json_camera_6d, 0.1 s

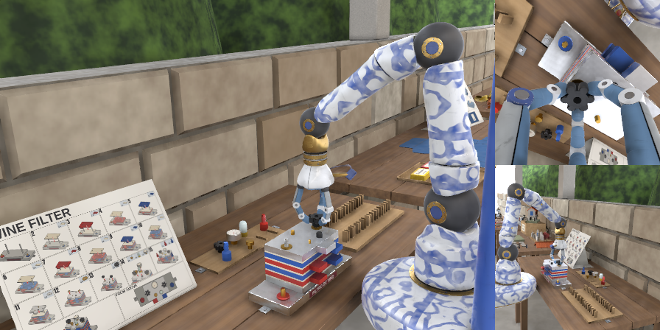R 178 137 1223, 6 96 29, -52 27 -81, 28, tips 0 -22 145, 19 10 145, -18 11 146. Base. Camera 630, -5 -96 -28
{"arm": {"position": [0.178, 0.137, 1.223], "rotation": [0.851, 0.104, -0.515, -0.522, 0.271, -0.808], "gripper": 0.028, "thumb": [0.000, -0.022, 0.145], "index": [0.019, 0.010, 0.145], "middle": [-0.018, 0.011, 0.146]}, "base": [0.000, 0.000, 0.000]}

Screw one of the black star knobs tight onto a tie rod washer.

{"arm": {"position": [0.178, 0.135, 1.222], "rotation": [0.511, 0.215, -0.832, -0.858, 0.190, -0.477], "gripper": 0.013, "thumb": [0.000, 0.004, 0.130], "index": [-0.014, -0.008, 0.121], "middle": [0.015, -0.009, 0.120]}, "base": [0.000, 0.000, 0.000]}
